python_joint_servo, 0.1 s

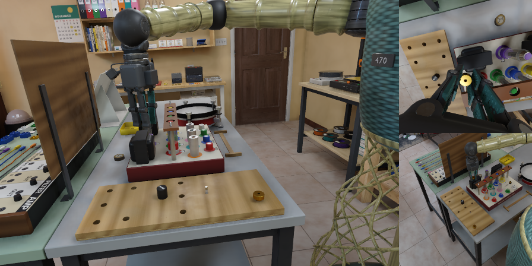R joints 98 40 78 101 -85 -82 -92, 756 -136 182, -1 0 -100, -46 -89 0, 21. Torso joints 677. Base. Camera 658 527 361, -7 -94 -33, -99 10 -6
arm.servo_j([1.713, 0.701, 1.359, 1.765, -1.482, -1.437, -1.613])
arm.gripper.move(0.021)
torso.move(0.677)
base.move(0.000, 0.000, 0.000)

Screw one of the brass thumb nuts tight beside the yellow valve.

arm.servo_j([1.729, 0.798, 1.360, 1.809, -1.483, -1.456, -1.769])
arm.gripper.move(0.013)
torso.move(0.679)
